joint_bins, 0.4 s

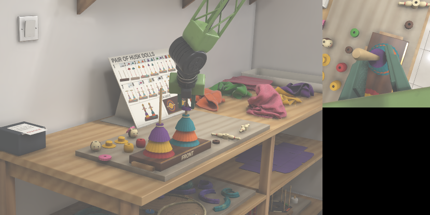R joints -8 58 90 -67 37 125, 1022 1 966, 31 -52 -80, -86 -51 -1, 30. Torso joints 816. Camera 95 1469 1389, 56 -80 -24, -81 -58 3

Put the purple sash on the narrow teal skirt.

128 132 127 124 127 133 60 128
